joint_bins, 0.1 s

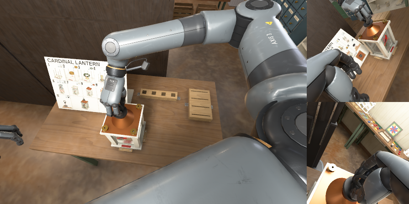R joints 77 54 -78 112 123 -67 -73, 411 -17 1126, -2 1 -100, -73 69 2, 15, tips 16 31 123, 25 62 124, 6 64 125, -13 40 61. L joints 94 124 -121 120 -47 46 104, 385 329 1168, -1 1 -100, -50 87 1, 45, tips 17 -16 123, 26 -77 125, 6 -77 125, -13 -40 66. Torso joints 853. Base. Head -23 57. Camera 114 -27 1594, 50 -21 -84, -39 -92 0

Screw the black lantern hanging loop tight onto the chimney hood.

127 130 128 131 127 133 133 0 128 131 126 128 126 127 128 127 127 128 128 127 128 128 128 128 128 128 128 118 128 128 128 128 128 128 128 128 128 128 128 128 128 128 128 128 128 128
